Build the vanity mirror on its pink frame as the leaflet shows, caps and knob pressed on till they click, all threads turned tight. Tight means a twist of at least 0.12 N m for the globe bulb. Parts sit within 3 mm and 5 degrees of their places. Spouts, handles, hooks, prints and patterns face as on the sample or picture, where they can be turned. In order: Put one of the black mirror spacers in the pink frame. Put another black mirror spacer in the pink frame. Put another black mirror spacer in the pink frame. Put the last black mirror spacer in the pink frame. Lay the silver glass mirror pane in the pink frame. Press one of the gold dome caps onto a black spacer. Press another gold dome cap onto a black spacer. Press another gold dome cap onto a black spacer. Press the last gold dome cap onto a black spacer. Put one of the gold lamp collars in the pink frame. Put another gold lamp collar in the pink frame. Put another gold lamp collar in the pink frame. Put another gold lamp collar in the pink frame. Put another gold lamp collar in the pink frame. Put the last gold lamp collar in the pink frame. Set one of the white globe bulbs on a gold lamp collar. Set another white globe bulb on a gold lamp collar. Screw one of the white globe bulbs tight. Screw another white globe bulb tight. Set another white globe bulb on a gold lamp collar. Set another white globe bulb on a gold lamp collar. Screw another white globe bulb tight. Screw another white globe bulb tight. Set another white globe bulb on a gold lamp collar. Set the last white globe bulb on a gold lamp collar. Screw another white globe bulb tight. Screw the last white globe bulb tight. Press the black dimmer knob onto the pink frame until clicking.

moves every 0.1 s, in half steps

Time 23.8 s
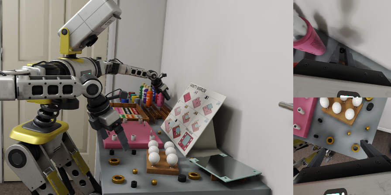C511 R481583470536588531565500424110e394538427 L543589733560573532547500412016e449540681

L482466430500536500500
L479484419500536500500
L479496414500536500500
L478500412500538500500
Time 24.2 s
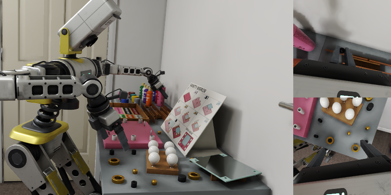C511 R481583470536588531565500424110e394538427 L539586716567573516522501402016e436543683

L477502411498538501500
L477502411497538500500
L478504410498538501500
L478504412498538501500
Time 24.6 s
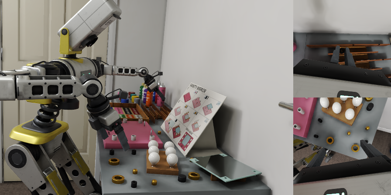C511 R481583470536588531565500424110e394538427 L534586699568573498497501400016e427545683

L478502412498538501500
L477502411498538501500e479510496
L478502412500536500500e481516495
L478502412500536500500
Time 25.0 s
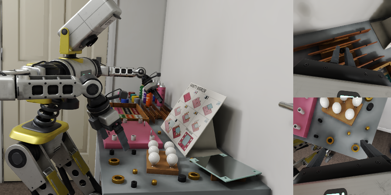C511 R481583470536588531565500424110e394537427 L528586678564573478466501406016e422547682

L478500412498538501500
L477502414498538501500
L477500414498538501500
L477500414500536500500e503504500
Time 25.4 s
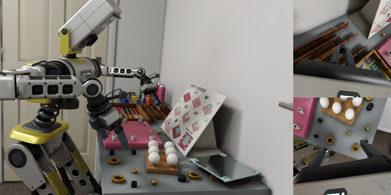C511 R481583470536588531565500424110e394537427 L523586659555574460441500419016e421547682

L478500412500538500500e508508501
L478500412497538500500
L478500412498538501500
L475502412500536500500
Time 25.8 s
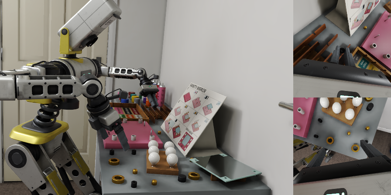C511 R481583470536588531565500424110e394537427 L518586640542574447421500439016e424547682

L477500414500536500500
L478500412500538500500e537494504
L478500412500538500500e544492503
L477500414500536500500e550488501
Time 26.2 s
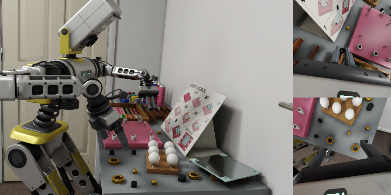C511 R481583470536588531565500424110e394538427 L514586623528574438409501460016e431545683

L477500414498536501500
L478500412498536501500
L479502414500538500500
L478500415500536500500
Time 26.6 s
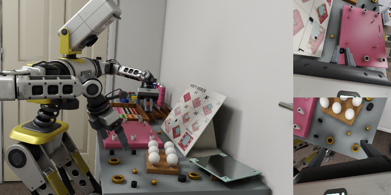C511 R481583470536588531565500424110e394538427 L508586602507574433401500490016e445541682

L479502427500532500500
L484506441499526498500
L490516465497516500500
L496524485
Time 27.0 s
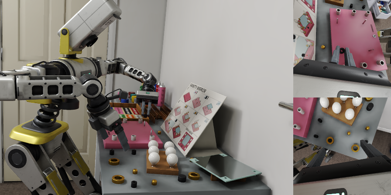C511 R481583470536588531565500424110e394538427 L505588591496573432400500506016e457537679

L500520497500502500500
L503510500
L501504502
hold
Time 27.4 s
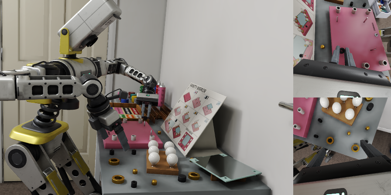C511 R481583470536588531565500424110e394538427 L505591591495573432400500507016e458537679

L500502500
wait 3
L498502501
L497506500
L499510498
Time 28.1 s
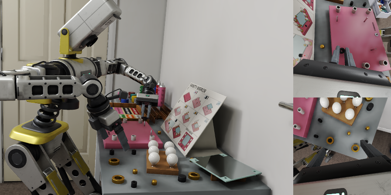C511 R481583470536588531565500424110e394538427 L505592591496573432400500507016e458538679

L500512500
L501518502
L500524500
L500526500
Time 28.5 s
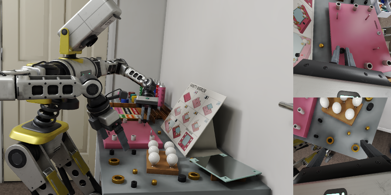C511 R481583470536588531565500424110e394538427 L505595591496573432400500507016e459538679

L500524500
L500518500
L500512500
hold
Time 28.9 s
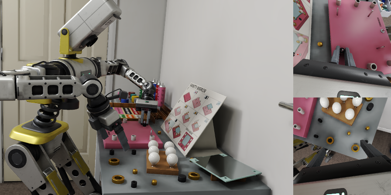C511 R481583470536588531565500424110e394538427 L505600591496573432400500507016e460538678

hold
L500502500500500500520
hold
hold
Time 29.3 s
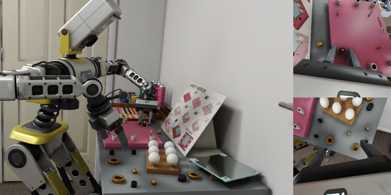C511 R481583470536588531565500424110e394538427 L505600591496573432400500507036e460539678

hold
L500500500
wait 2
R505504516500498500460 L500484500501500502500
R510510535500494500460 L503468503504500502500
R518520557500490500460 L512456508512498498500
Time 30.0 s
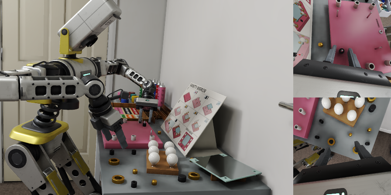C511 R482584473536588532567500426070e397538427 L505596591495574433400499507036e459538678

R523524574500488500466 L518450513522500498500e509480495
R528526583500486500500 L524446520526500500500e521474491
R530528589500486500500 L528448521526500500500e526470487
R529530590500486500500 L522460518522500498500
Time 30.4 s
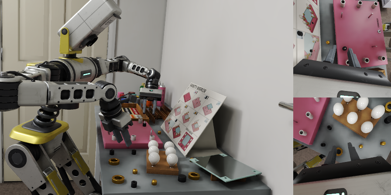C511 R488590491532588535574500433036e415539425 L510585595496584446400499506036e463533677

R529528590500486500500 L516472513514500499500
R528526585502486499500 L508486507507500499500
R526526580502486499500e592510528
R520524563500488500500e573512526
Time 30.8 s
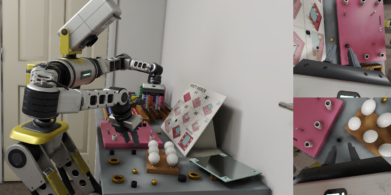C511 R494595507529588539580500440036e437543429 L512582597497588453400500506036e465531676

R514522546500492500500e550516524
R507524525500496500500e526514513
R502526509e509512505
R501518502e503504500
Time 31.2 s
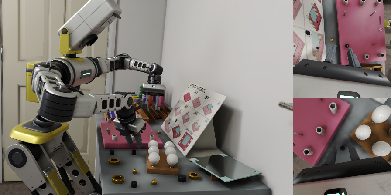C511 R496601516526588540583500444036e445546433 L512582597497588453400500506036e465531676

R500510500e500504500
Re499500498
hold
hold
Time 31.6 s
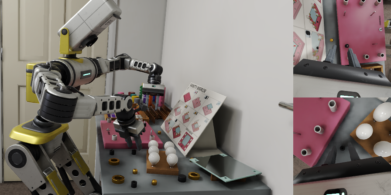C511 R496602516526588540583500444036e445546433 L512582597497588453400500506036e465531676

hold
R497508500
R496516498
R496520498
R499520498
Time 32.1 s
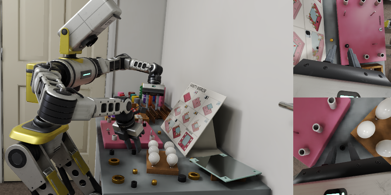C511 R496605516526588540583500444036e444547433 L512582597497588453400500506036e465531676

R500514500
R501508502
hold
R500502500
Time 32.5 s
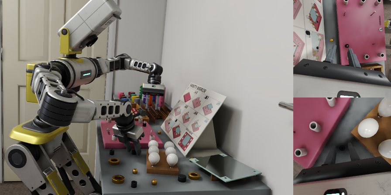C511 R496607516526588540583500444036e445548433 L512582597497588452400500506036e465531676

hold
hold
R500500500500500500476
hold
hold
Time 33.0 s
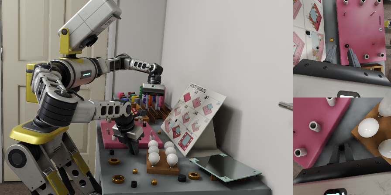C511 R496607516526588540583500444016e445548433 L512582597497588453400500506036e465531676

hold
hold
R500500500500500500494
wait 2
R500480500500498500500
R498456501500496500500
R498436507500492500500
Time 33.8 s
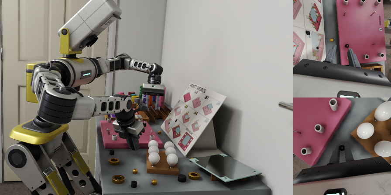C511 R496601516526588540584500446016e444546432 L512582597497588452400500506036e465531676

R494426518500486500500
R488432536500484500500
R480446555500484500500
R472466577500484500500e561482538
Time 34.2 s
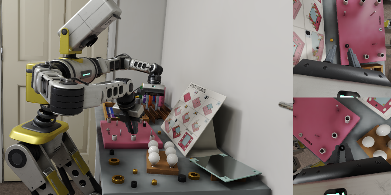C511 R493588525521588543590500456016e450541435 L512582596497588453400500506036e465531676

R466484592501484502500e572486547
R465496600501482502500
R464500601500480500500
R464500601502480499500
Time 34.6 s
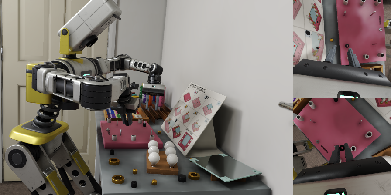C511 R485587547515588545595500469016e467540448 L512582597497588453400500506036e465531676

R462502603502482499500
R462502603500482500500
R464500601500482500500
R465500600501482502500
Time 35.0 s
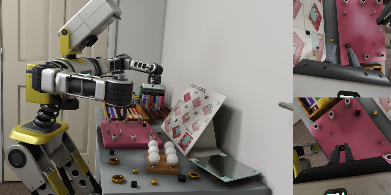C511 R478587566509588546598500481016e481540469 L512582597497588453400500506036e465531676

R465500597503482500500e534496599
R470502581502484499500e521496583 Le498500501
R477506560500488500500
R488516536
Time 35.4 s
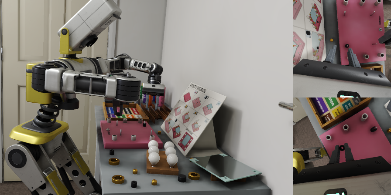C511 R471588585503588547600500493016e486540488 L512581597497588453400500506036e465531676

R494526515502496499500
R498520504502498499500
R500510500
hold
